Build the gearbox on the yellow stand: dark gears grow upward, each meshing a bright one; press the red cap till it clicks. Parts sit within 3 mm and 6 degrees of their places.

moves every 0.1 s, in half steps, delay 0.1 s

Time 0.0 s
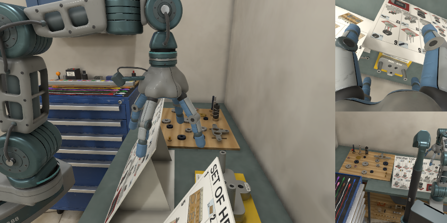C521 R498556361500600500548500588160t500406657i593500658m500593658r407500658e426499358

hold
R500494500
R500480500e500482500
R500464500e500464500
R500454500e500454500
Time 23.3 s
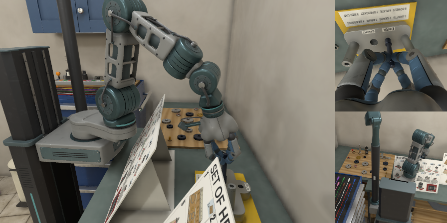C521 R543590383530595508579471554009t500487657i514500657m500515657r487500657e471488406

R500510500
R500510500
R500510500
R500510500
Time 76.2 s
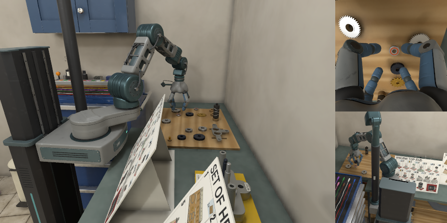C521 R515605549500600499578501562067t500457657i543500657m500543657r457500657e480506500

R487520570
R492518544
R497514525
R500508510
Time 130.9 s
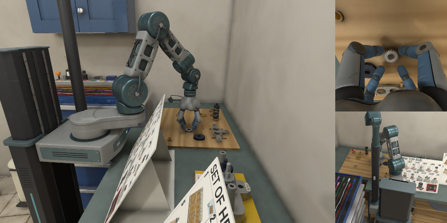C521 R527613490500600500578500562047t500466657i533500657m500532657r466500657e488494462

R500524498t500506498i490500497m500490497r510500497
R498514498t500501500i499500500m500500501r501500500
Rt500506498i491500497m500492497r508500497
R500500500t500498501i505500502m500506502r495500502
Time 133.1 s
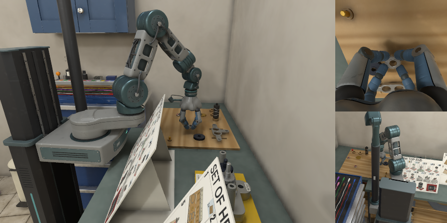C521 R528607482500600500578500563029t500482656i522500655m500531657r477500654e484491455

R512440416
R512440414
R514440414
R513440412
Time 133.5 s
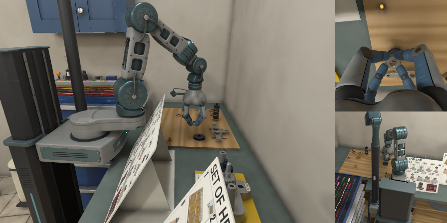C521 R531594464501600500578499563029t500482656i522500655m500531657r477500654e475488441

R513444412
R513450410
R516464403
R516480397
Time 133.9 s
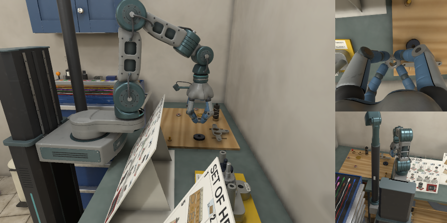C521 R533583444500600500578499563029t500482656i522500655m500531657r477500654e469487431

R516492395
R514494395
R516494395
R516494395
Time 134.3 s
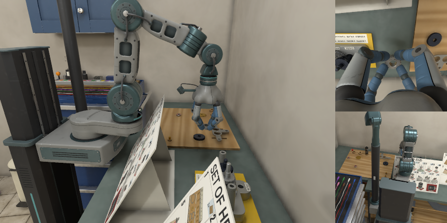C521 R536582421500600500578500563029t500482656i522500655m500531657r477500654e470487423

R516494395
R514492395t500511495i488501494m500477490r511501495
R514492395
R516494397
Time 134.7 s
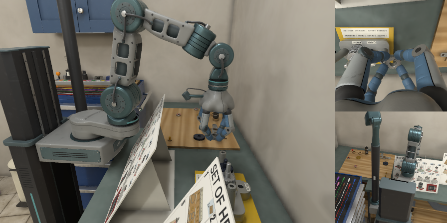C521 R539580399500600500578500563029t500482656i522500655m500531657r477500654e474488414

R515494399i488501494r511501495
R514494404i488501494r511501495
R512498418i488501494r510501495
R510502435i488501494r510501495
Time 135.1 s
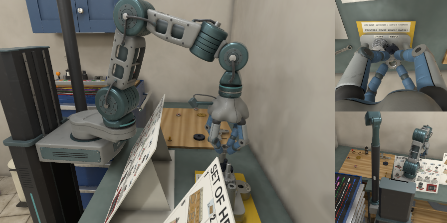C521 R542579378500600501578500563029t500482656i522500654m500531657r477500654e479491404

R506506458i488501495r511501496
R503506475i488501495r511501496
R502504489t500511495i488502495r511502496
R502502498i488502494r511502495
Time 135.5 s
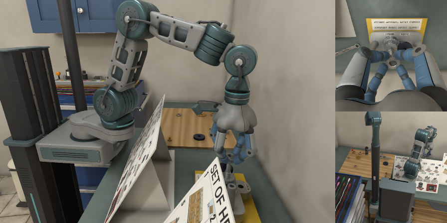C521 R543580372500600500578500563029t500482657i522500655m500531657r476500655e481492401

Ri488502494r511502495
Ri488502494r511502494
Ri488502494r511502494
Ri488502495r511502495
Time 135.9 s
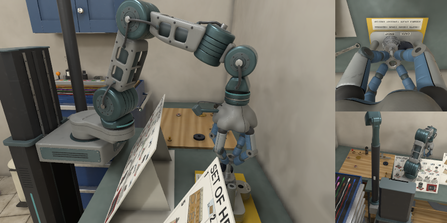C521 R543581372500600500578500562029t500482657i522500655m500531657r477500654e481492401

R498502498i488502494r511502495
R493506497i488502494r511502495
R491512496i488502494r511502495
R495518497i488502494r511502495
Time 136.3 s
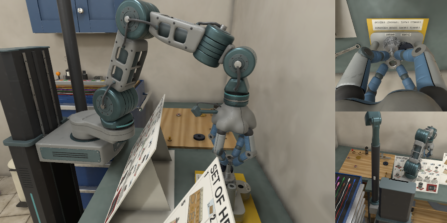C521 R542582371500600500578500562029t500482657i522500655m500531657r477500654e481492401

R498526500i488502494r511502495
R500534500i488502494m500477489r511502495
R500538500i488502494r511502495
R500538500i488502494r511502495
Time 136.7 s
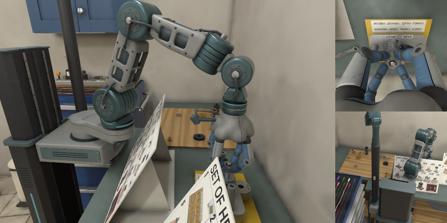C521 R542589371500600500578500562029t500482657i522500655m500531657r477500654e483493399

R500528500i488502494r511502495
R500518500i488502494r511502495
R500508500i488502494r511502495
Ri488502494r511502495
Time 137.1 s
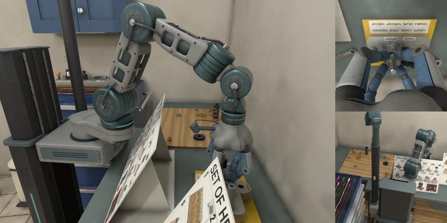C521 R542594371500600500578500562029t500482657i522500655m500531657r477500654e485494399

Ri488502494m500478490r511502495
Ri488502494r511502495
Ri488502494r511502495
Rt500508496i490502495m500482492r508502496
Rt500503499i496501499m500493498r503501499
R500498500t500499500i501500500m500501500r499500500
R500488500t500497500i503500500m500503500r497500500
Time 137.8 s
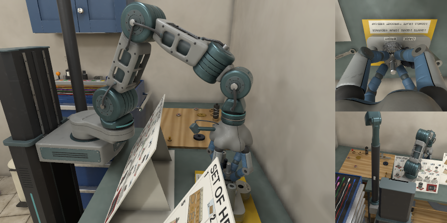C521 R542594371500600500578500562031t500481657i523500655m500531657r476500655e484494399

R500476500t500495500i505500500m500504500r495500500
R499458504t500478500i518500502m500515500r482500502
R498444513i515500502m500512500r485500502
R499448535t500485500m500506500r490500502
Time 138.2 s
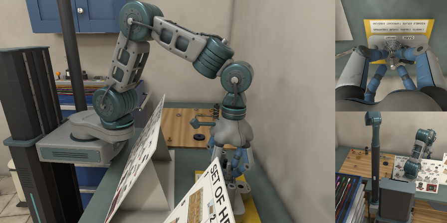C521 R542587372500600500578500562053t500468657i533500656m500540657r466500656e481492401

R498466562i505500501m500499500r496500501
R497494586
R493516601
R493526609
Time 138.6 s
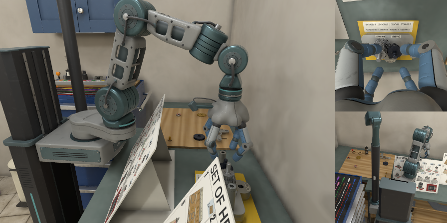C521 R541582386501600500578500562064t500459657i540500657m500542657r459500657e478490409

R495526611i501500500
R495528609
R495532607
R495534607
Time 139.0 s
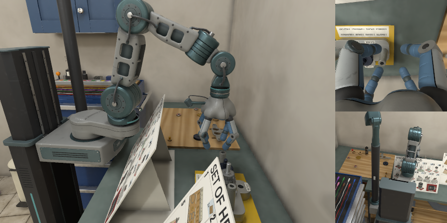C521 R540588410500600500578500562064t500459657i541500657m500542657r459500657e477489419

R493534607
R493534607
R495534607
R495536607
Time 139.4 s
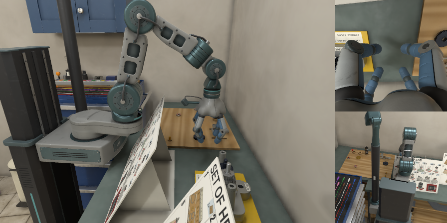C521 R539595433500600500578500562064t500459657i541500657m500542657r459500657e481489430

R495536607
R495534607
R496534605
R496534593
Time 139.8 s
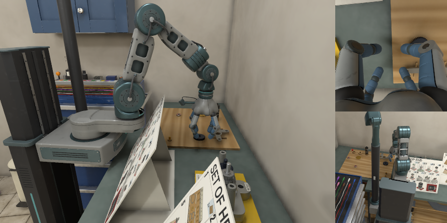C521 R538603456500600500578500562064t500459657i541500657m500542657r459500657e487491442

R495530576
R496524552
R498520529
R500512510
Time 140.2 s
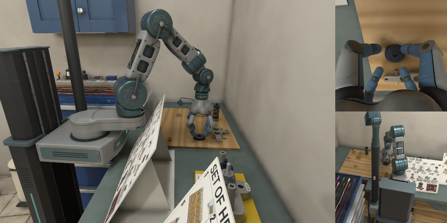C521 R538609470500600500578500562064t500459657i541500657m500542657r459500657e491494450

hold
hold
hold
hold
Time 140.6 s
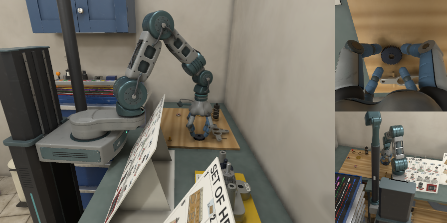C521 R538610471500600500578500562064t500459657i541500657m500542657r459500657e491494451

R502514500
R502528502
R502530502
R500524500
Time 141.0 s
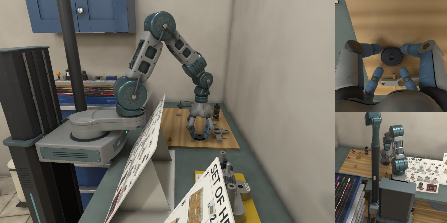C521 R538614471500600500578500562064t500459657i541500657m500542657r459500657e494496452

R500514498
hold
hold
R500502500t500504500i495500500m500495500r504500500
